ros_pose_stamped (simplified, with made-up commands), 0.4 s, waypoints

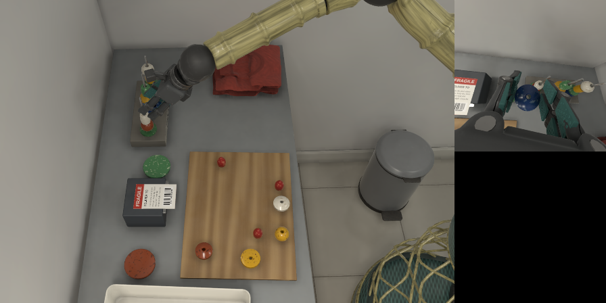R 1041 -162 233, 61 0 -80, -1 -100 0, 45. Base. Camera 688 595 1234, 10 -54 -84, -98 -18 -1
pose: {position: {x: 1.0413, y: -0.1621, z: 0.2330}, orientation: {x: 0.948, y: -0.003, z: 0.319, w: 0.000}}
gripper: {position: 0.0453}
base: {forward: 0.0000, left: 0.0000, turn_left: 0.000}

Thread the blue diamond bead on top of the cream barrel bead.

pose: {position: {x: 1.1019, y: -0.2049, z: 0.2494}, orientation: {x: 0.946, y: -0.009, z: 0.325, w: 0.004}}
gripper: {position: 0.0400}
base: {forward: 0.0002, left: 0.0000, turn_left: 0.000}
